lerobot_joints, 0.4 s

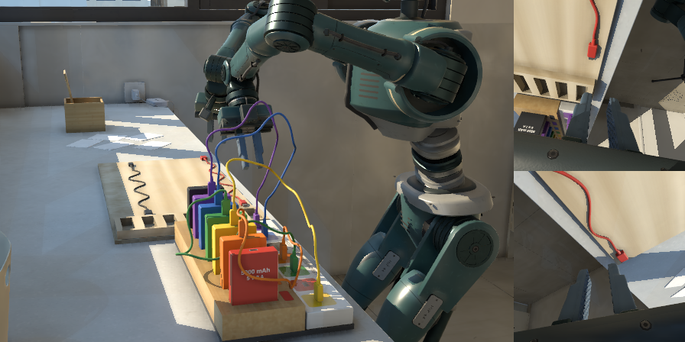R joints 111 33 -120 107 -89 95 -9, 434 -235 83, 0 -48 -88, 98 -19 10, 23. L joints 110 11 -115 100 -73 100 -3, 388 113 99, -9 55 -83, -99 -11 3, 20. Torso joints 382. Base. Camera 562 1473 431, -13 -96 -25, -99 13 1
{"right_j1.pos": 110.6, "right_j2.pos": 33.5, "right_j3.pos": -119.7, "right_j4.pos": 106.8, "right_j5.pos": -88.7, "right_j6.pos": 94.9, "right_j7.pos": -9.3, "right_grip.pos": 21, "left_j1.pos": 110.3, "left_j2.pos": 11.0, "left_j3.pos": -115.5, "left_j4.pos": 99.9, "left_j5.pos": -72.7, "left_j6.pos": 100.2, "left_j7.pos": -3.4, "left_grip.pos": 18, "t1.pos": 381.7, "forward.pos": 0.0, "left.pos": 0.0, "turn_left.pos": 0.0}

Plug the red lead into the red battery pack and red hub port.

{"right_j1.pos": 109.5, "right_j2.pos": 30.7, "right_j3.pos": -128.4, "right_j4.pos": 105.0, "right_j5.pos": -100.4, "right_j6.pos": 97.2, "right_j7.pos": -25.6, "right_grip.pos": 21, "left_j1.pos": 103.3, "left_j2.pos": -0.3, "left_j3.pos": -121.6, "left_j4.pos": 89.1, "left_j5.pos": -73.5, "left_j6.pos": 104.4, "left_j7.pos": 0.0, "left_grip.pos": 18, "t1.pos": 380.9, "forward.pos": 0.0, "left.pos": 0.1, "turn_left.pos": 0.0}
